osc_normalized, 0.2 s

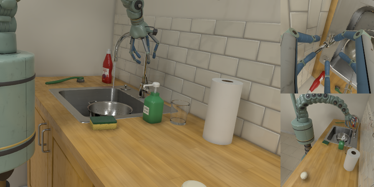R 613 -378 412, 51 -17 -84, -12 96 -27, 65, tips 0 -39 191, 37 -12 192, 23 31 191, -23 31 191, -37 -12 191. Camera -684 -638 571, 95 20 -25, 23 -97 10

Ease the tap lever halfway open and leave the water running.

[-0.032, -0.002, 0.057, -0.001, -0.003, -0.034, 0.29, 0.000, 0.000, 0.000, 0.000, 0.000, 0.000, 0.000, 0.000, 0.000, 0.000, 0.000, 0.000, 0.000, 0.000, 0.000]
